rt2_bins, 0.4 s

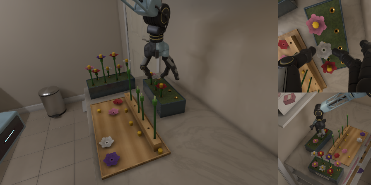R 740 410 165, 5 13 -99, 97 -24 1, 43, tips 0 -36 176, 30 101 173, 0 30 178, -30 100 174. Camera 543 -266 479, 13 85 -51, 98 -18 -5

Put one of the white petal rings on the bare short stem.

0 128 128 116 128 128 128 184 128 124 129 128 128 128 128 131 129 128 128 128
